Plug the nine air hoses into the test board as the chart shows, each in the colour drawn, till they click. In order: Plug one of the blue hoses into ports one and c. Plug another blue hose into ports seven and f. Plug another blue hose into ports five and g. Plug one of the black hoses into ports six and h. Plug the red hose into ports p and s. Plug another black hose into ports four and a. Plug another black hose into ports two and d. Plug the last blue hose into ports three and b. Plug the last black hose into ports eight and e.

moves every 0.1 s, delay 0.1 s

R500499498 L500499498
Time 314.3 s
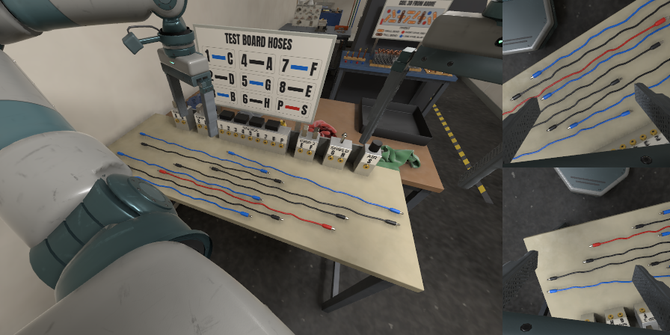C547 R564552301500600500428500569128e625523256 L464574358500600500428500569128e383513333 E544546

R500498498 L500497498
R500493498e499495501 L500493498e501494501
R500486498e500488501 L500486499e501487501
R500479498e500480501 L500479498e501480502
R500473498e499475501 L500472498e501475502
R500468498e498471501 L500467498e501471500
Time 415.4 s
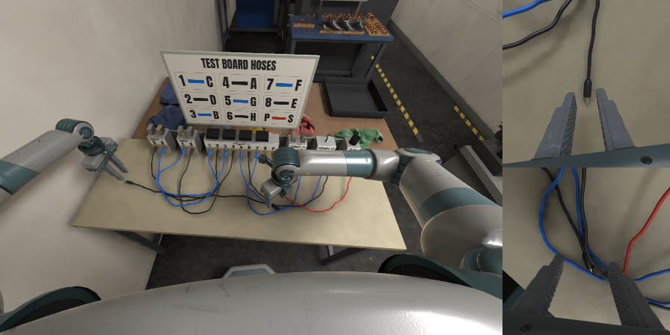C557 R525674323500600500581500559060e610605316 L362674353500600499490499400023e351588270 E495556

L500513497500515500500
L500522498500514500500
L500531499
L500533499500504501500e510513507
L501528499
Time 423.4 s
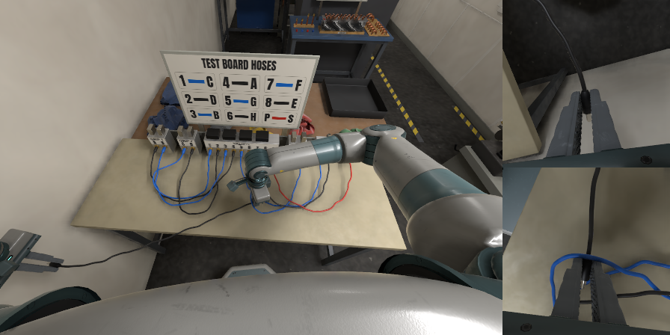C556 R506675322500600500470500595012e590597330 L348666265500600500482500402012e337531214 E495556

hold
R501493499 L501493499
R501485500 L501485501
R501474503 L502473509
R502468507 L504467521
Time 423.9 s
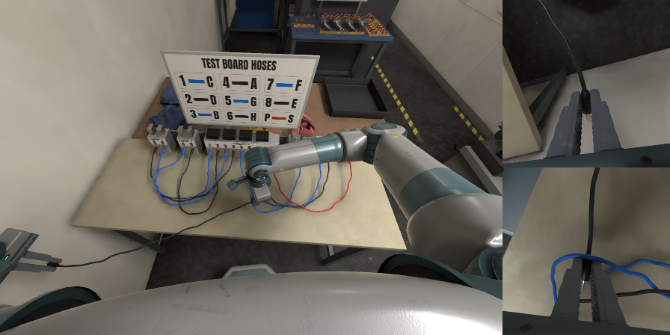C556 R506672323500600500470500595012e590596331 L348663265500600500482500402012e337529214 E495556

R504470514500498500500 L512471538500502500500
R506478520500496500500 L521482553500504499500
R509485523500494501500e510480505 L534491560500508499500
R511489524501492501500 L543495562501510499500
R514490523501491501500 L551495560501512499500
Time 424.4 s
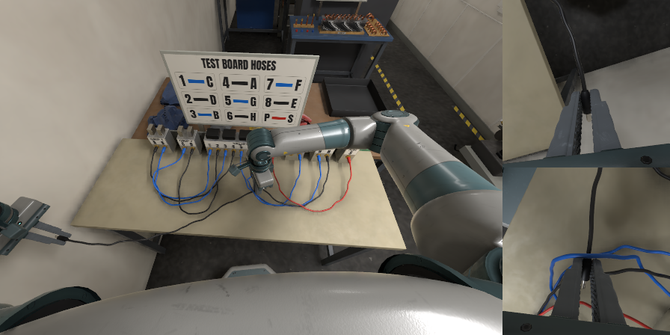C556 R508662330499600500465500594012e592588334 L355654285501600500476500403012e336535217 E495556

R515490522501490501500 L555495558502512499500
R516490522501490502500 L556495556502513499500
R515490522501489502500 L556496556502513499500
R515490522501489502500 L556496557501513499500e516565560
R515490522501489501500 L556496557501513499500e522559565
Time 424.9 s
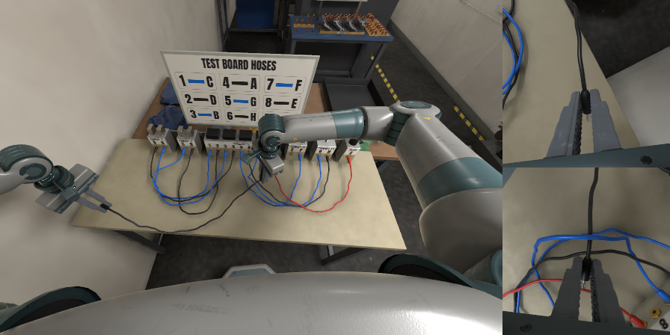C556 R514658340497600501451498587012e599581334 L379653310503600501458502409012e336565234 E495556

R514490522502490501500 L556496557501513499500
R515490522502490501500 L556496556502513499500
R515490521501490501500 L556495556502513499500
R515490522501489502500 L556495556502513499500
R515490522501489502500 L556496556501513499500
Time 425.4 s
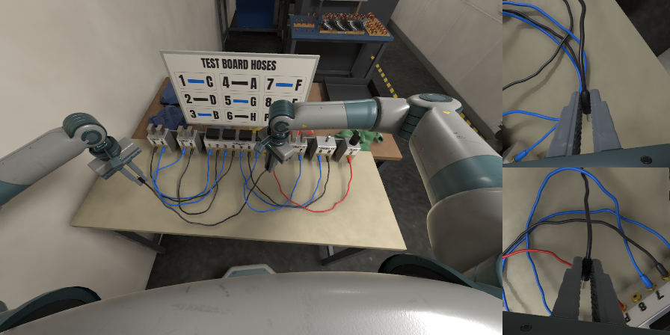C557 R520654350496600502438496578012e605575332 L402651335505600502441504420012e347587262 E495556

R514491522501489501500 L556496556502513499500
R515492521501489501500 L556496556502513499500
R515494521501489501500 L557497554502513499500
R516496518502489502500 L561497548502514499500
R517497515502487502500 L566498539502516499500e552501549
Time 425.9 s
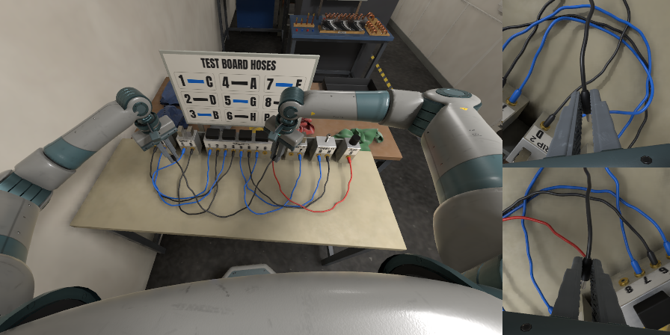C557 R526651360493600502425493566012e610571331 L427651360507600501426506433012e368595290 E495556

R518498508502486502500 L572498523503518498500
R519498503502484501500 L576498509503519498500
R519499499501484501500 L579499498502520498500
R519499497501483501500 L579498494502520498500
R519499498501483502500 L579499493501520497500
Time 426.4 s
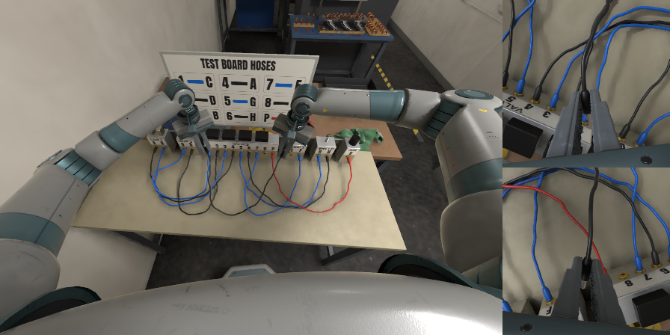C557 R533651363490599503413490548012e616570327 L459651368510600502410510457012e389597308 E495556

R519499498502483502500 L579499493502520497500
R519499498501484502500 L579499493502520497500e554500523
R518500498501484502500 L579500494502520498500e557497522
R518508502501484502500 L576507499502519498500
R518518509502485501500 L572518505501518498500
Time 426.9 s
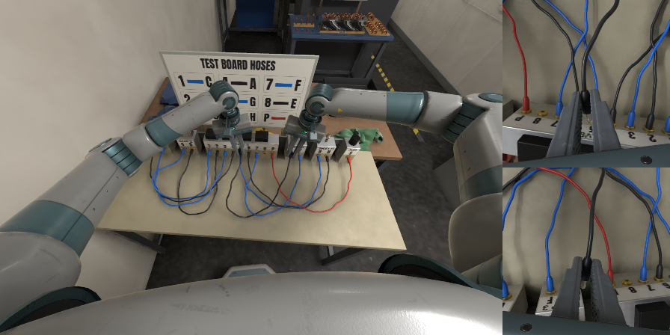C557 R542651363486599502404486524012e624568322 L493651366513599500402513486012e412598318 E495556

R515535516501487501500 L561534513502516498500
R512547522501490501500 L548547519502512498500
R507553523501493501500e483524506 L530554522502507498500
R504551521 L515552521
R501539515 L504540515501501499500
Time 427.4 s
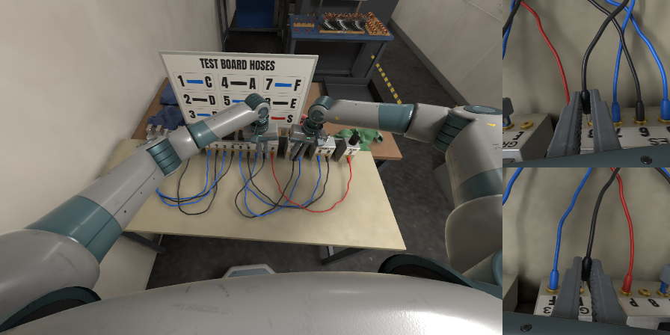C557 R547669371484599499402484507012e623575321 L516668373515599498401515506012e437601321 E495556

R500526509 L499527508
R499512503 L497514503
R499504500
L499501499
hold
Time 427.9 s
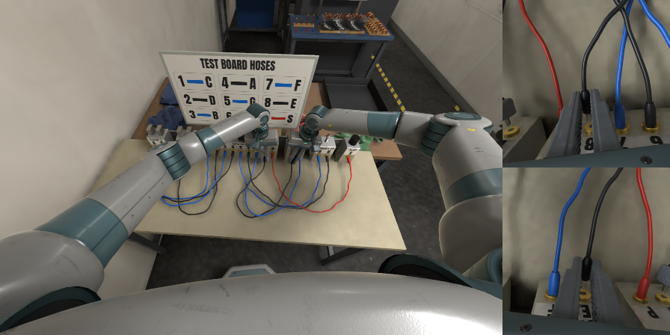C557 R548678374484599501402484507012e619580322 L517678376516599499401516507012e443604320 E495556

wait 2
R499499499
R498499499 L497498499
R497499498
L497499499
L498499498
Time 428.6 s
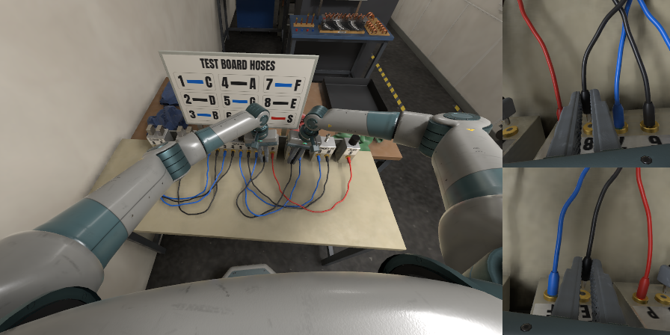C557 R547678374484599501402484507012e619581322 L516678376516599499401516506012e443604320 E495556

R499498499
hold
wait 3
R499498501 L500499501
R500498503 L500499503
R500498506 L500498507
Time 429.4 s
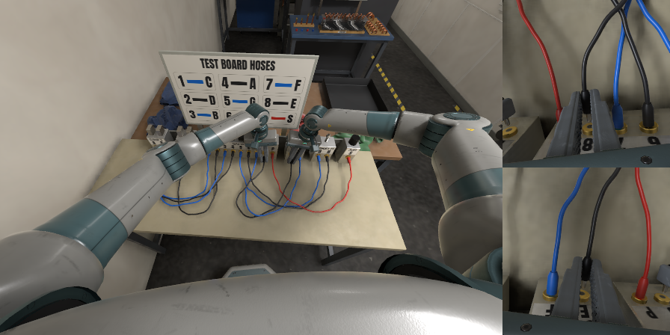C557 R547678374484599501402484507012e619580322 L516678376515599499401516506012e443604319 E495556

R500498509 L500498509
R500498511 L500498511
R500498512 L500499512
R500498512 L500499512
R500499512 L500499512
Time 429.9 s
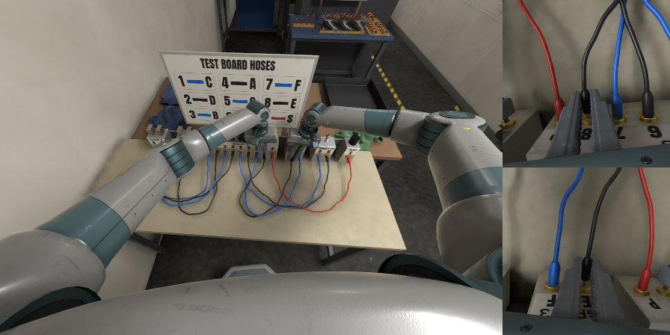C557 R548678378484599500402484507012e617581324 L517678380515599498401516506012e447602321 E495556

R500499510
hold
hold
R499499505
hold
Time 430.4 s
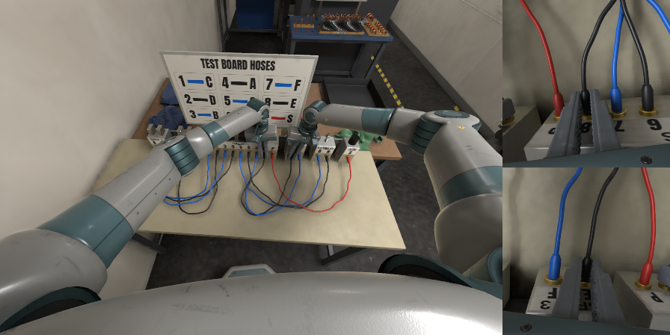C556 R548678381484599499402484507012e615581326 L517678383515599497401515506012e450600323 E495556

R499499504
R499499502 L500500502
R499499499502500500514 L499500499502500500515
L499500499502500500514
R499499497
L499498496
R499496496 L499496496
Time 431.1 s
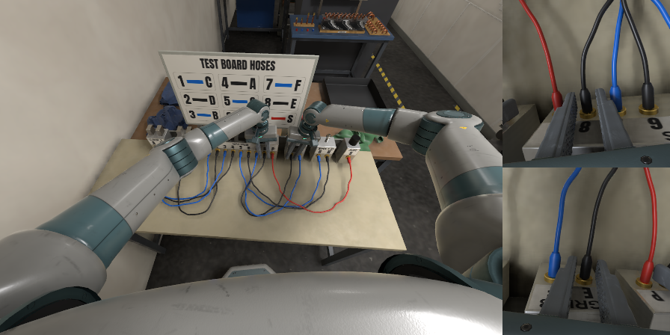C557 R548678380484599501402484507026e616581323 L517678382515599499401515506026e448601320 E495556

R500492495 L498492495
R501486493 L496486494e492495503
R504474488500500499500 L493474489e481493505
R508463481500500498500 L487462483500500501500
R518453471500500496500 L476454473500500503500
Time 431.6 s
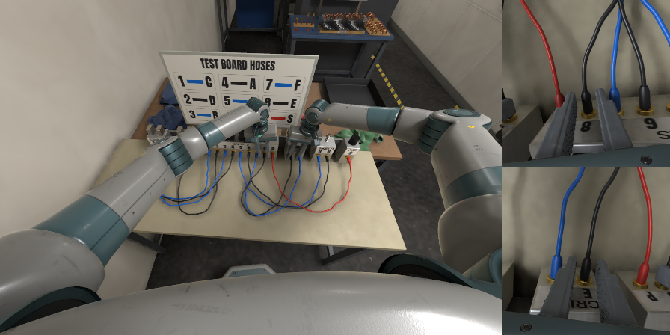C557 R548674378484599501401484507026e618578323 L516674380515599499401515507026e444600321 E495556

R527449462499500494534 L466449465500500506534
R534448456499500493500 L458448461500500507500
R536449455498500492540 L456448460500500508540
R534454458498500492540e528471479 L459453464499500508540e464479504
R529460464498500493540 L465460469499500507540e469469507
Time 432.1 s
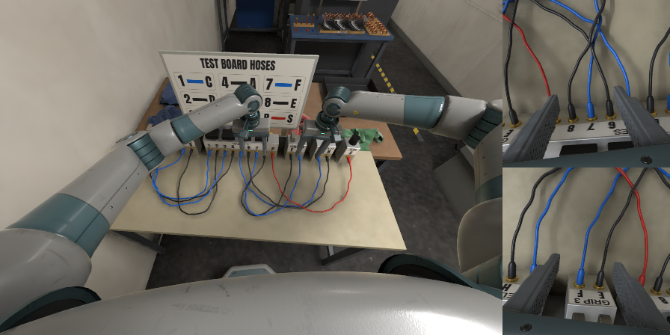C557 R560653363492600502401492507071e633566315 L502653367508600501400508506074e424596322 E495556

R521471473499500495528 L474471477499500505527e477468508
R514481482499500496500 L482480484499500504500e485475506
R507490490 L490489490e494486504
hold
R500498498
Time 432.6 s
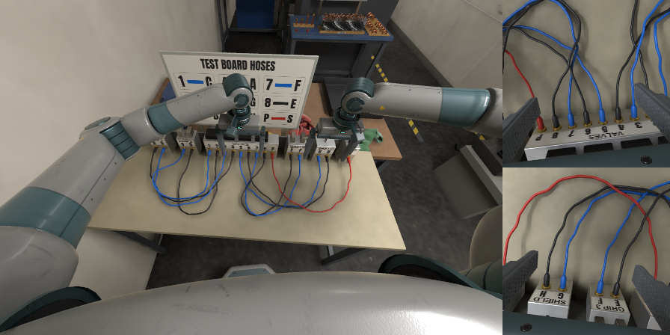C557 R569641353500600501400500507128e641558308 L492641358500600501400500506128e414586325 E495556

hold
hold
hold
hold
hold
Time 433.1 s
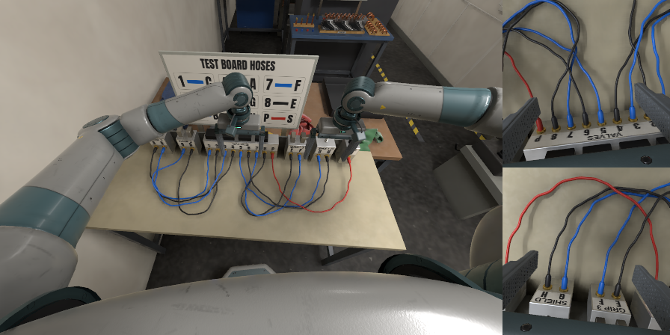C557 R569641352500600500400500507128e641558308 L492641357500600500400500506128e414586325 E495556

hold
hold
hold
hold
hold
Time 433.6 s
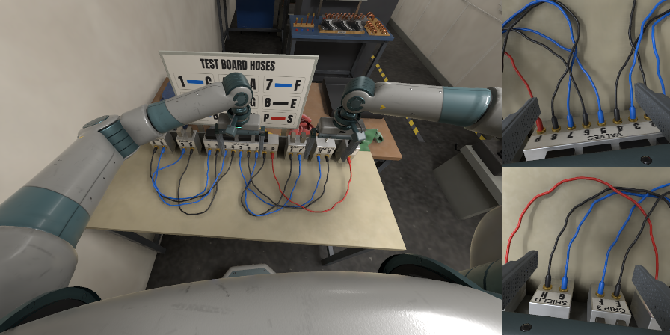C557 R569641352500600500400500507128e641558308 L492641357500600500400500506128e414586325 E495556

done
